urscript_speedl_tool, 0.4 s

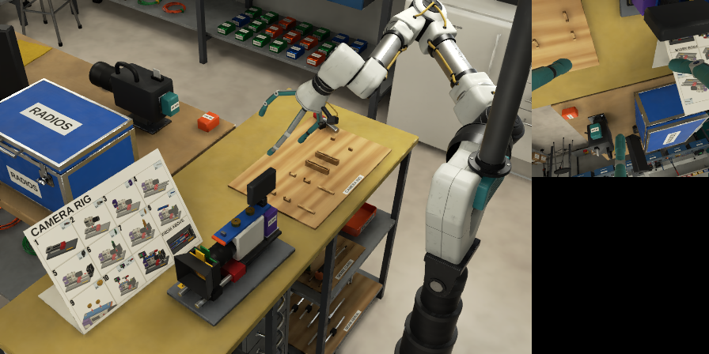R 40 988 1369, -50 85 18, -85 -44 -29, 135, tips 0 -74 200, 64 37 200, -64 37 200. Base. Camera 1300, 0 64 77, 100 -1 0

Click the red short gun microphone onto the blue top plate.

speedl(in_tool([-0.152, -0.154, 0.078, 0.04, -0.12, 0.36]), a=5)
rq_move(49)
set_thumb([0.000, -0.006, 0.000])
set_index([0.004, 0.003, 0.000])
set_middle([-0.007, 0.004, 0.000])
set_base([0.000, 0.001, 0.000])
